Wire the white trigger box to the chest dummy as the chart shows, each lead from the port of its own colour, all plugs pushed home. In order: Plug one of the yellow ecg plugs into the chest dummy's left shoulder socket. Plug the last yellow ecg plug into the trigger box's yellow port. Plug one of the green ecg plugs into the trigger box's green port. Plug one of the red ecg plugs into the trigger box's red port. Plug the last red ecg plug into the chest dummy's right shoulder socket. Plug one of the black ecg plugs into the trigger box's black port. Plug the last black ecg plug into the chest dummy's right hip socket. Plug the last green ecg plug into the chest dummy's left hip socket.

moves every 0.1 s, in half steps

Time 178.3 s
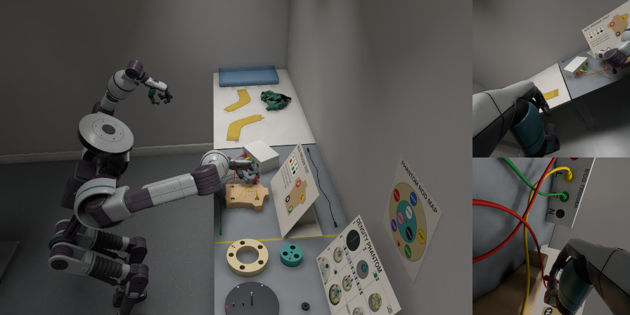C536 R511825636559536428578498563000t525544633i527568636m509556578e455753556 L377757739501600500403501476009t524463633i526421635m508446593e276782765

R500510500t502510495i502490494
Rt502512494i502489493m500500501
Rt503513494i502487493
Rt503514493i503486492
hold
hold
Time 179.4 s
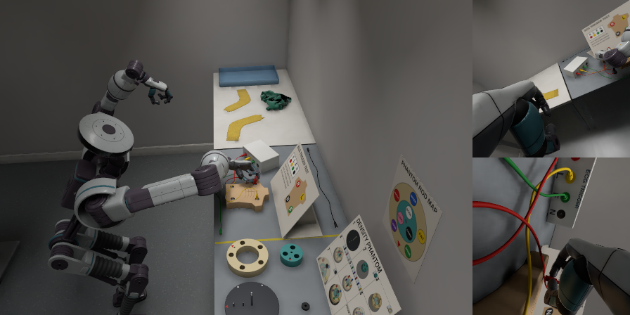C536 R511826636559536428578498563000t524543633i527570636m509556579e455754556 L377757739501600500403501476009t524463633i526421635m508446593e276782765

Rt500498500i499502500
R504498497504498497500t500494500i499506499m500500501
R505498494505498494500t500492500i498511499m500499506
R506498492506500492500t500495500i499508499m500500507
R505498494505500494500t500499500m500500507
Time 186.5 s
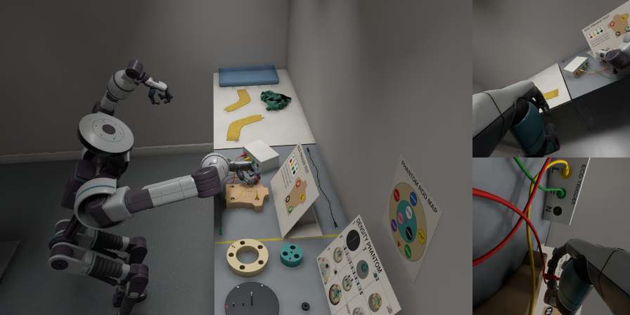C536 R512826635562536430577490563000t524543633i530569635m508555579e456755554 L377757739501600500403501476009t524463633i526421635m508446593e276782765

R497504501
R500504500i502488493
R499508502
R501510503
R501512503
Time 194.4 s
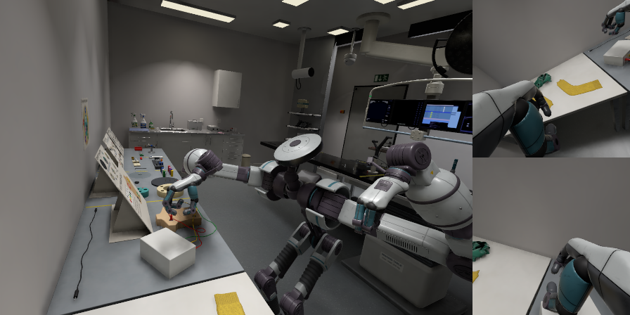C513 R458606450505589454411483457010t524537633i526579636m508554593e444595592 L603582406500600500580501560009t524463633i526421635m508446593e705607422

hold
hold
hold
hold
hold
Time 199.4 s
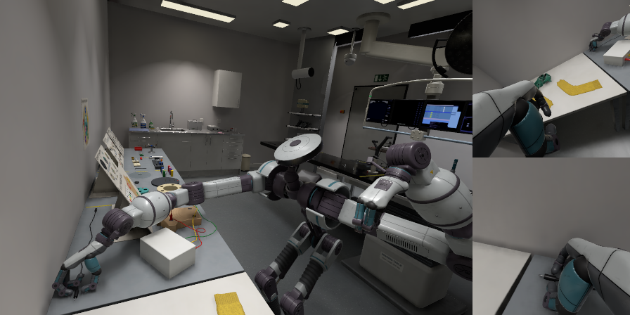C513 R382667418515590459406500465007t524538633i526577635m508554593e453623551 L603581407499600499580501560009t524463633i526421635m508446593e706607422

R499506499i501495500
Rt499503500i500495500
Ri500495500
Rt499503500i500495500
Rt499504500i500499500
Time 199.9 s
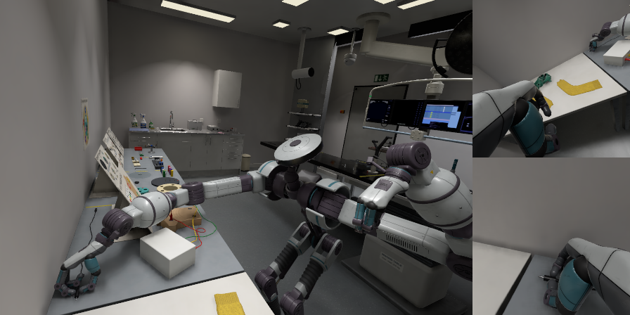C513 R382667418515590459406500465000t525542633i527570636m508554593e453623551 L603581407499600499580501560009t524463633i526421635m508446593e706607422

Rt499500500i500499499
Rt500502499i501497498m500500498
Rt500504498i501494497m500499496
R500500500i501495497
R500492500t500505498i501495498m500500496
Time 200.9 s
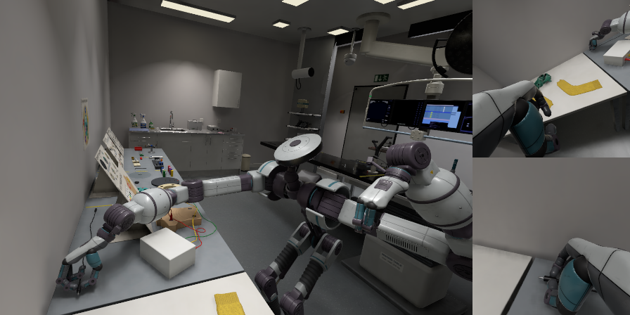C513 R384662418515590459406500465000t524543633i527569635m509554583e452620553 L603581406499600500580501560009t524463633i526421635m508446593e706607422

R508474503
R507482502
hold
R500500500
hold
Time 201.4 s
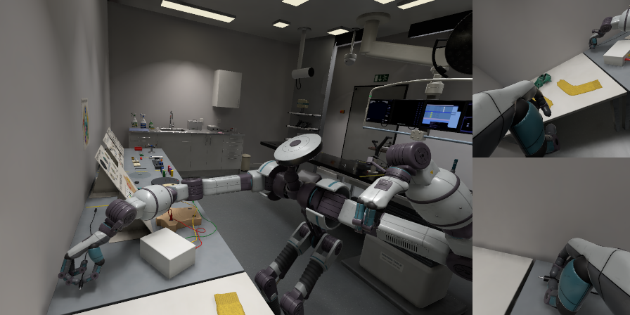C513 R385658419515590459406500465000t524543633i527569635m509555583e451618554 L603581406500600500580501560009t524463633i526421635m508446593e706607422

hold
hold
R506470497498500504500t501504498i501496498m500500501
R510438496495498510500t501507497i501494497m500500499e492472515
R516410497495498515500i501493497m500501497e490460522
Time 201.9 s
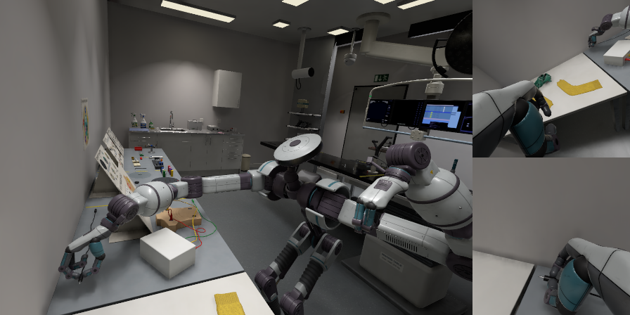C513 R386650418511590457407495465000t525543633i527569635m509555583e451615556 L603581406500600500580501560009t524463633i526421635m508446593e706607422

R517400498493498517500i501494497e490458522
R519392494493498517500m500501497e493454517
R517392495493498517500
R519394494493498517500
R519392494493500517500
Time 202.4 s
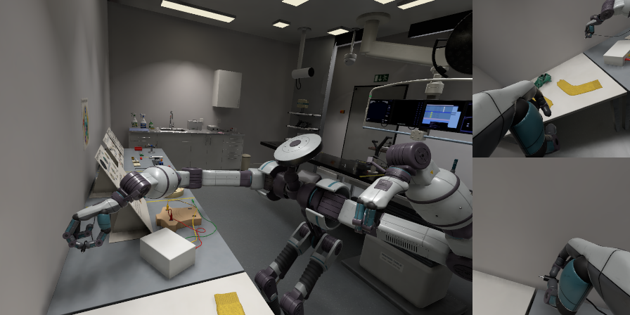C513 R390621416497588452409478464000t525543633i527569636m509556579e449604560 L603581406500600500580501560009t524463633i526421635m508446593e705607422

R519390494493500517500e503452506
R519390494493500517500e504448504
R517390495495500515500e506450497
R517394495495500515500e507454499
R516392494493500517500e509454498
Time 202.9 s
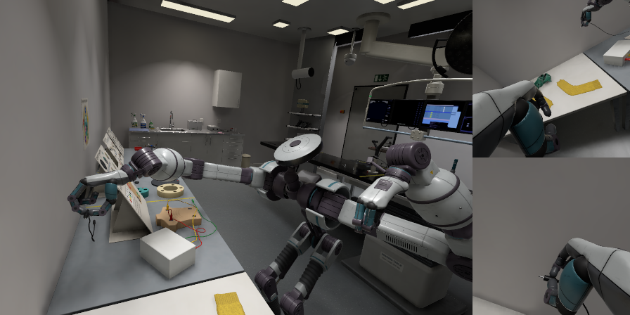C513 R394591415484583447414462466000t525543633i527569636m509556579e450591560 L603581406500600500580501560009t524463633i526421635m508446593e705607422

R517392495493500517500e509454495
R520390495495502515500e513452488
R520396495495502515500e514454485
R520392493493502517500e516452491
R523392493492502515500e518450487
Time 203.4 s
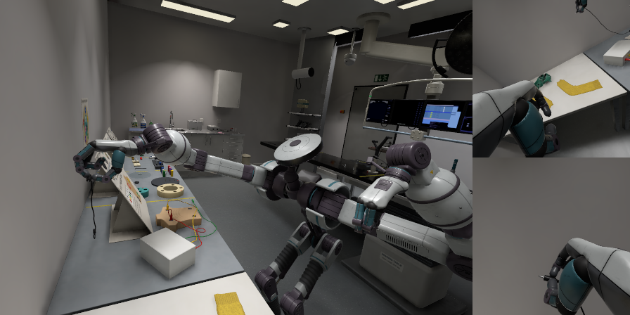C513 R399561413472577443420448470000t525543633i527569636m509556579e454578558 L603581406500600500580501560009t524463633i526421635m508446593e706607422

R527396494494504514500e520452487
R532396493495504515500e522452483
R534400490495502515500e524454481
R536404492495502515500e523456484
R537410491495502515500e525456483
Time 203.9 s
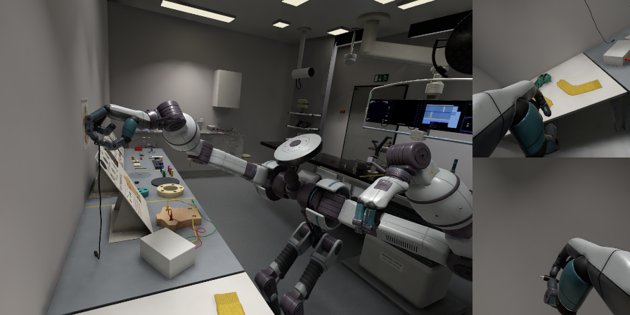C513 R407533411461570440427437474000t525543633i527569636m509556579e460565553 L603581406500600499580501560009t524463633i526421635m508446593e705607422

R540412491495502515500
R543414491495504512500
R547416490495504512500
R553418487495502512500e532456482
R556422487496502514500e533456483
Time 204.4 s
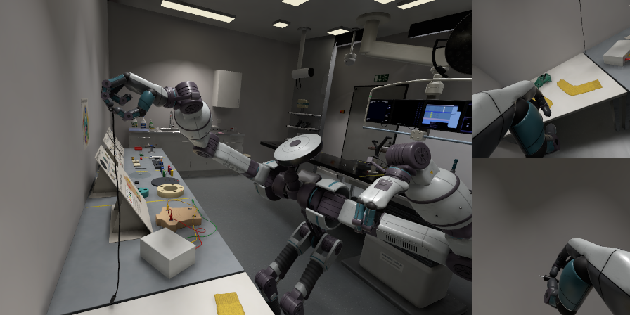C513 R419510408452562438435427479000t525543633i527569636m509556579e468554548 L603581406500600500580501560009t524463633i526421635m508446593e705607422

R562428488496502514500e534458480
R570436485495500512500
R577444484495500510500
R583454484497500508500
R586460485497500508500e530470486
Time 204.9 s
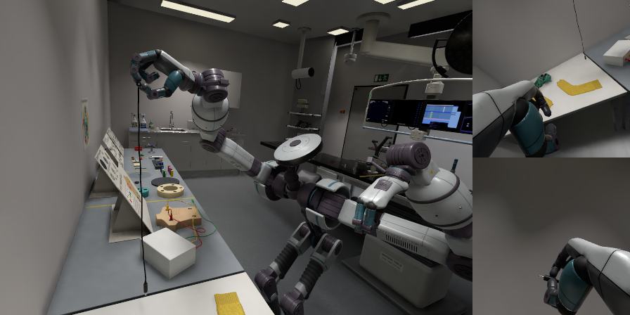C513 R439494404446554436442421482000t525543633i527569636m509556579e476545543 L603581406500600500580501560009t524463633i526421635m508446593e705607422

R587468483498498507500e529472487
R580476487498498507500e525478489
R573484488498498504500
R567490488500498503500
R567490488500498503500e517496480
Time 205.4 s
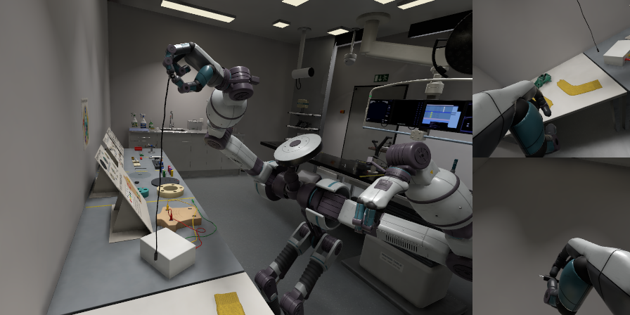C513 R459488400444551434446418482000t525543633i527569636m509556579e483540540 L603581406500600500580501560009t524463633i526421635m508446593e705607422

R570492488500498503500e513508472
R571496487500498503500t501507498i501493496
R569498486500498503500
R570498488500498503500t501506498
R569498489500496503500
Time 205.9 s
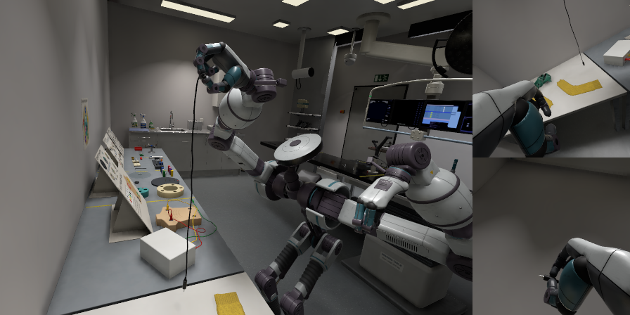C513 R479487397444549433449416481000t525544633i527569636m509556579e487540534 L603581406500600500580501560009t524463633i526421635m508446593e706607422

R569500489e523488487
R569502489499498501500e525486489
R571504489499498501500e525488486
R566506489500496500500e522490486
R554504491e523482495
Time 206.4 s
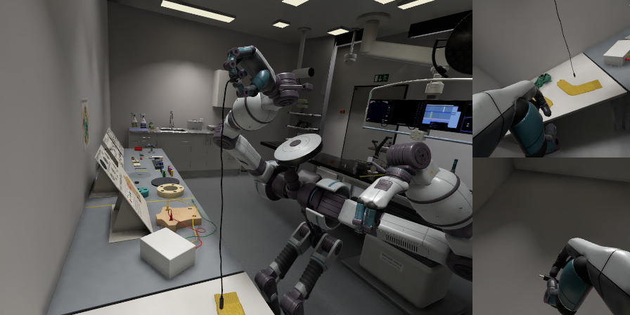C513 R497488394446548431450415480000t525544633i527569636m509556579e493537530 L603581406500600500580501560009t524463633i526421635m508446593e706607422

R531502496e517484501
R510500499501500501500
hold
R497500500
hold
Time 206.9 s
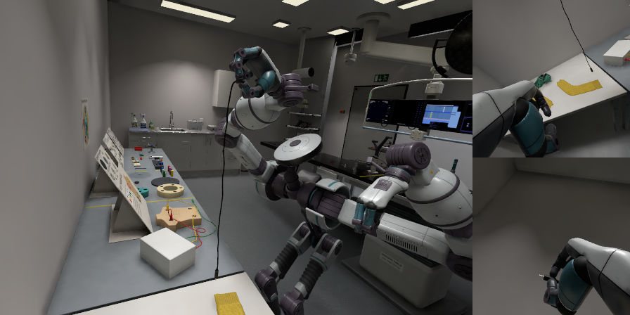C513 R499488394446548431451415480000t525544633i527569636m509556579e495535530 L603581406500600499580501560009t524463633i526421635m508446593e706607422

hold
hold
hold
hold
hold
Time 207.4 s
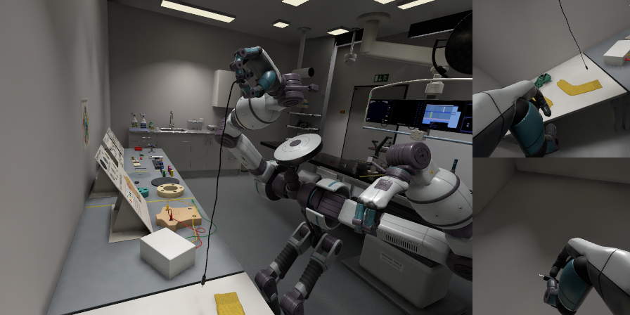C513 R499488394446548431451415480000t525544633i527569636m509556579e495535530 L603581406500600499580501560009t524463633i526421635m508446593e706607422

hold
hold
hold
hold
hold
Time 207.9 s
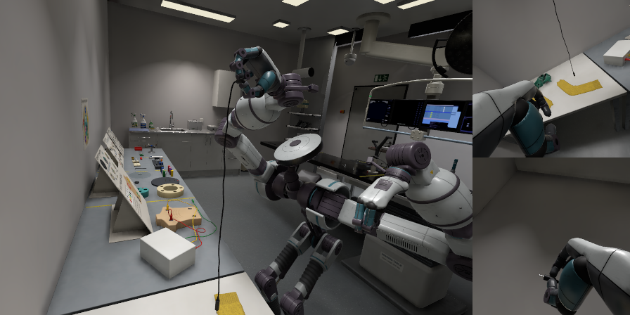C513 R499488394446548431451415480000t525544633i527569636m509556579e495535530 L603581406500600499580501560009t524463633i526421635m508446593e706607422

hold
hold
hold
hold
hold
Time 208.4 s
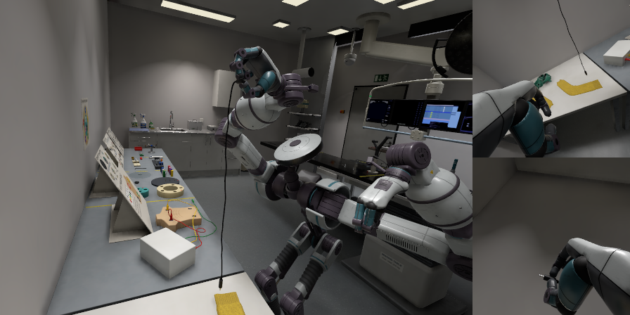C513 R499488394446548431451415480000t525544633i527569636m509556579e495535530 L603581406500600499580501560009t524463633i526421635m508446593e706607422

hold
hold
hold
hold
hold
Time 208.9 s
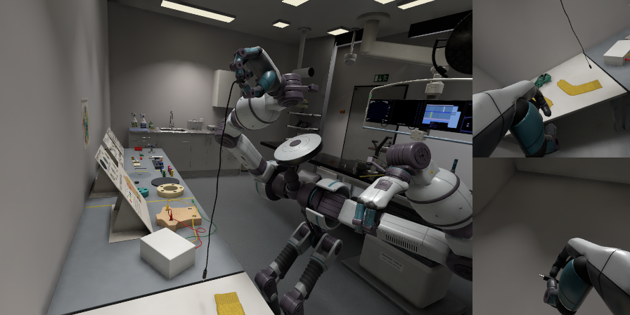C513 R499488394446548431451415480000t525544633i527569636m509556579e495535530 L603581406500600499580501560009t524463633i526421635m508446593e706607422

hold
hold
hold
hold
hold
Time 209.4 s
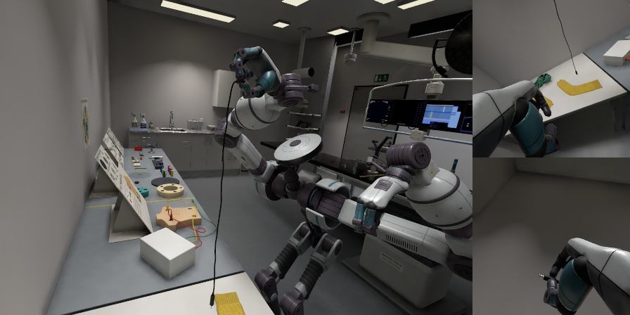C513 R499488394446548431451415480000t525544633i527569636m509556579e495535530 L603581406500600499580501560009t524463633i526421635m508446593e706607422

hold
hold
hold
hold
hold
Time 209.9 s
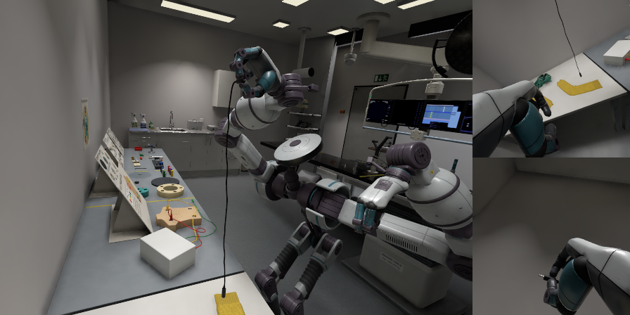C513 R499488394446548431451415480000t525544633i527569636m509556579e495535530 L603581406500600499580501560009t524463633i526421635m508446593e706607422

hold
hold
hold
hold
hold
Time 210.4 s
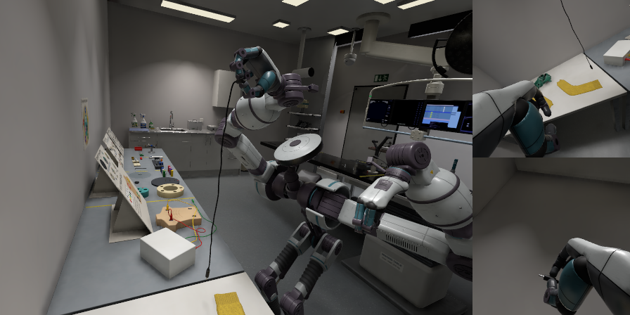C513 R499488394446548431451415480000t525544633i527569636m509556579e495535530 L603581406500600499580501560009t524463633i526421635m508446593e706607422

hold
hold
hold
hold
hold
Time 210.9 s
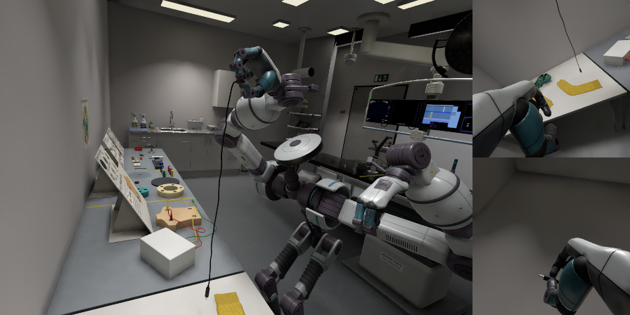C513 R499488394446548431451415480000t525544633i527569636m509556579e495535530 L603581406500600499580501560009t524463633i526421635m508446593e706607422

hold
hold
hold
hold
hold
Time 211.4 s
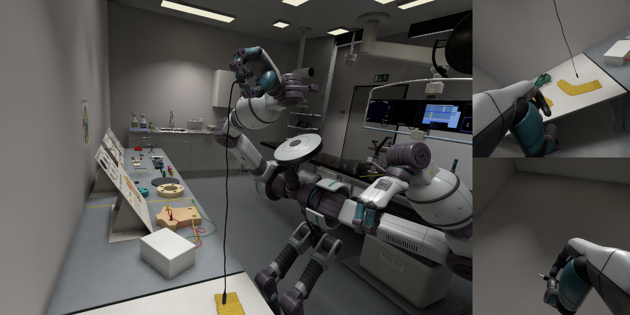C513 R499488394446548431451415480000t525544633i527569636m509556579e495535530 L603581406500600499580501560009t524463633i526421635m508446593e706607422

hold
hold
hold
hold
hold
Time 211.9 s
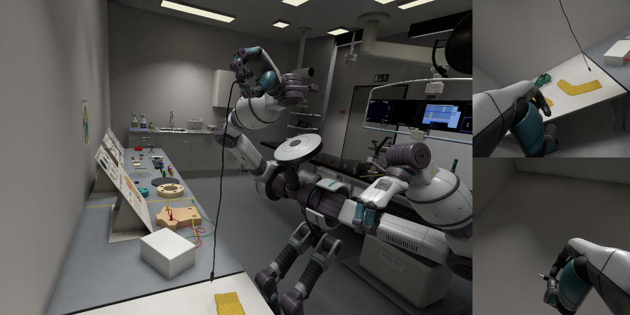C513 R499488394446548431451415480000t525544633i527569636m509556579e495535530 L603581406500600499580501560009t524463633i526421635m508446593e706607422

B498499499
B490494497
B477488493
B465482490
B455477487
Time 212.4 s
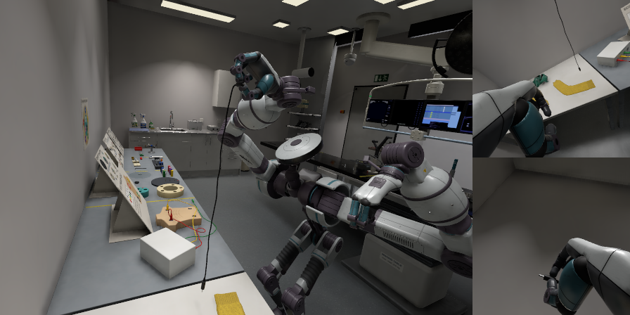C513 R500489407444548432450415481000t525544633i527569636m509556579e499535541 L604582417500600500581500558009t524463633i526421635m508446593e707607429

B448474485
B445472484
B446472484
B450474485
B456478487
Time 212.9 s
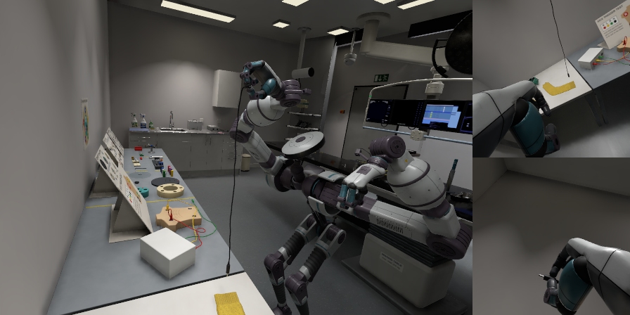C513 R506488444440548435449415484000t525544633i527569636m509556579e512535576 L610581448499600499584501553009t524463633i526421635m508446593e713607453

B466483490
B477488493
B490494497
hold
hold
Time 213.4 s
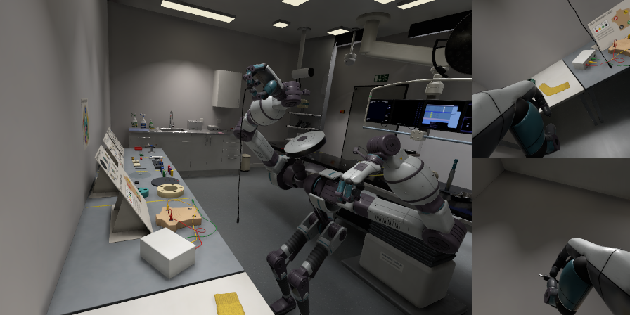C513 R508488454439548437449415485000t525544633i527569636m509556579e517535590 L612581456499600499585501552009t524463633i526421635m508446593e716607461

hold
hold
hold
hold
hold
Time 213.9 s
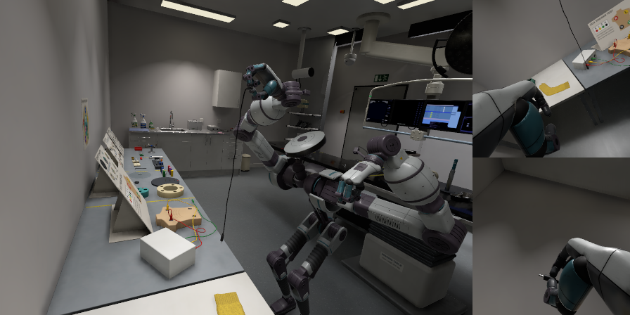C513 R508488454439548437449415485000t525544633i527569636m509556579e517535589 L612581456499600499585501552009t524463633i526421635m508446593e716607461

hold
hold
hold
hold
hold
